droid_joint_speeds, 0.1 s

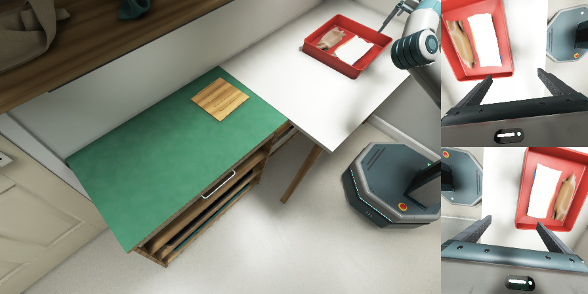R joints 130 31 -93 105 120 -97 -15, 510 -122 232, 14 0 -99, 99 -1 14, 128. L joints 124 26 -84 102 117 -101 -10, 512 76 232, 14 0 -99, -99 0 -14, 128. Torso joints 457. Base. Camera 363 1309 903, 37 -37 -85, -70 -71 0

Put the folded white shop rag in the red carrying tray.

done
